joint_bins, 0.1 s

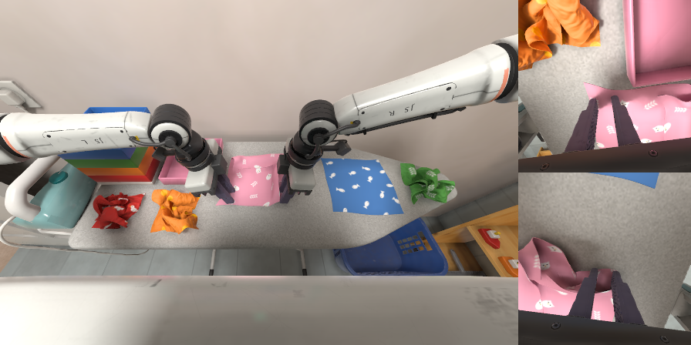R joints 108 26 -122 114 -83 56 -9, 380 -73 894, -1 11 -99, -100 0 1, 24. L joints 83 43 -96 118 -95 69 -14, 378 86 895, 0 -25 -97, 100 0 0, 24. Torso joints 388. Base. Head 0 55. Camera 141 0 1346, 58 0 -82, 0 -100 0

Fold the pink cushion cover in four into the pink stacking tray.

128 128 128 128 128 128 128 46 128 128 128 128 128 128 128 47 128 128 128 128 128 128
